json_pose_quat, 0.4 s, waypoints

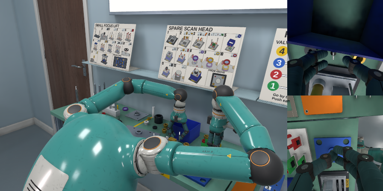R 352 -351 154, 1 0 -100, -100 3 -1, 0, tips 0 -4 145, 12 5 146, -12 5 146. L 499 -92 49, 0 0 -100, 13 -99 0, 28, tips 0 23 145, 12 -22 147, -12 -22 147. Base. Camera -410 -595 651, 73 59 -34, 63 -77 0
{"right": {"position": [0.352, -0.351, 0.154], "rotation": [0.004, -0.698, 0.716, -0.001], "gripper": 0.000, "thumb": [0.000, -0.004, 0.145], "index": [0.012, 0.005, 0.146], "middle": [-0.012, 0.005, 0.146]}, "left": {"position": [0.499, -0.092, 0.049], "rotation": [0.000, 0.998, 0.065, -0.001], "gripper": 0.028, "thumb": [0.000, 0.023, 0.145], "index": [0.012, -0.022, 0.147], "middle": [-0.012, -0.022, 0.147]}, "base": [0.000, 0.000, 0.000]}

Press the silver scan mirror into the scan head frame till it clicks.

{"right": {"thumb": [0.000, -0.003, 0.144], "index": [0.012, 0.004, 0.146], "middle": [-0.012, 0.004, 0.146]}, "left": {"position": [0.499, -0.091, 0.019], "rotation": [-0.003, 0.998, 0.060, -0.001], "thumb": [0.000, 0.022, 0.145]}}
